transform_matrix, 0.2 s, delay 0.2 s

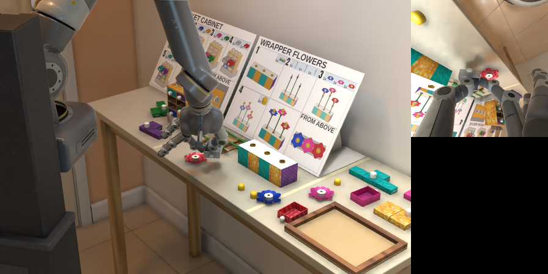R 407 -284 872, 46 7 -88, -13 99 1, 0, tips 0 -12 175, 30 114 166, 0 8 178, -30 113 166. Base. Camera -1094 -684 1680, 86 23 -45, 25 -97 -2
matrix: -0.878 -0.130 0.461 0.407 -0.109 0.992 0.070 -0.284 -0.466 0.011 -0.885 0.872; gripper: 0.000; thumb: 0.000 -0.012 0.175; index: 0.030 0.114 0.166; middle: 0.000 0.008 0.178; ring: -0.030 0.113 0.166
base: 0.000 0.000 0.000

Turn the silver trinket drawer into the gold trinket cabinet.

matrix: -0.862 0.070 0.502 0.465 0.059 0.998 -0.037 -0.218 -0.503 -0.002 -0.864 0.886; thumb: 0.000 0.002 0.169; index: 0.030 0.101 0.174; middle: 0.000 -0.014 0.167; ring: -0.030 0.100 0.174
